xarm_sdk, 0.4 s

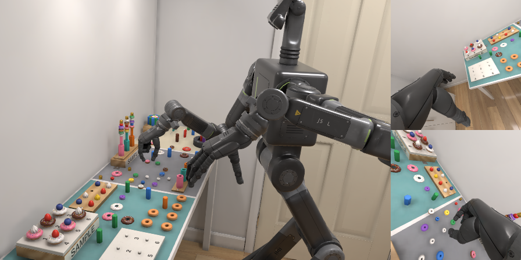R 457 -137 898, -1 0 -100, 99 17 -1, 11, tips 15 29 125, 15 65 125, 6 43 74, -10 40 66, -21 39 59. L 276 441 1112, 0 0 -100, -100 0 0, 96, tips 15 12 123, 21 -106 124, 4 -106 125, -13 -107 122, -28 -104 102. Base. Camera 409 1195 1503, -9 -94 -33, -99 7 7
right.set_servo_cartesian([457.1, -136.8, 898.3, -179.6, -0.1, 99.8])
right.set_gripper_position(95)
right.move_thumb(15.4, 28.5, 124.7)
right.move_index(15.3, 65.3, 125.3)
right.move_middle(6.4, 43.2, 73.8)
right.move_ring(-9.8, 40.2, 65.8)
right.move_little(-21.0, 39.3, 59.1)
left.set_servo_cartesian([276.1, 440.5, 1112.0, 180.0, 0.0, -90.0])
left.set_gripper_position(850)
left.move_thumb(15.0, 12.0, 123.1)
left.move_index(21.1, -105.7, 124.2)
left.move_middle(4.0, -106.2, 125.3)
left.move_ring(-12.6, -106.9, 121.5)
left.move_little(-28.1, -104.4, 102.2)
base.move(0.0, 0.0, 0.0)

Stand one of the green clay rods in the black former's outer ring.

right.set_servo_cartesian([515.1, -52.5, 890.1, -180.0, 0.1, 99.4])
right.move_thumb(15.4, 28.1, 123.9)
right.move_index(15.1, 65.7, 125.6)
right.move_middle(6.4, 43.5, 73.7)
right.move_ring(-9.9, 40.1, 65.8)
right.move_little(-21.4, 39.3, 58.4)
left.set_servo_cartesian([276.9, 440.1, 1112.0, 180.0, 0.0, -90.0])
base.move(-0.1, -0.1, 0.0)
